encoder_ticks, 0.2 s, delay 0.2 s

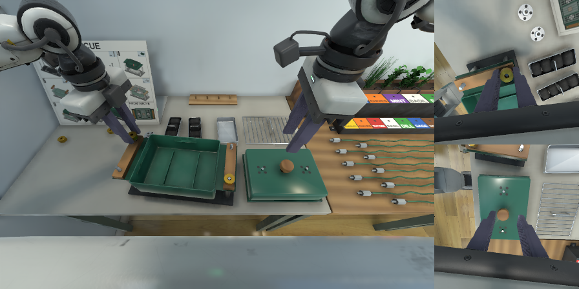R joints 118 47 -101 121 -69 89 -12, 363 -175 1003, 0 -1 -100, 99 -11 0, 44. L joints 94 56 -87 113 -85 95 132, 418 244 948, 0 0 -100, 96 -26 0, 26. Torso joints 335. Base. Head 0 55. Camera 142 0 1293, 57 0 -82, 0 -100 0
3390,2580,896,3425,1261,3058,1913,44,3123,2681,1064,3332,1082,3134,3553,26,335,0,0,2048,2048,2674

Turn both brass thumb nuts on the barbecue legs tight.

3344,2528,950,3450,1250,3054,1536,44,3122,2682,1064,3332,1081,3133,3552,0,336,0,0,2048,2047,2674
